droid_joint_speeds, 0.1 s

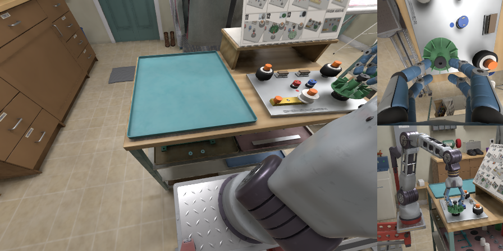R joints 59 12 99 0 70 -47, 570 -422 97, 0 0 -100, 98 -20 0, 34, tips 18 -25 147, 18 25 147, -18 24 146, -18 -24 147. Torso joints 156. Base. Camera 318 179 317, 57 -9 -81, -16 -99 0

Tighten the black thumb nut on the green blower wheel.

[0.00, 0.01, 0.00, 0.00, -0.01, 0.00, 0.73, 0.000, 0.000, 0.000, 0.000, 0.000, 0.000, 0.000, 0.000, 0.000, 0.000, 0.000, 0.000, 0.000, 0.000, 0.000, 0.00]
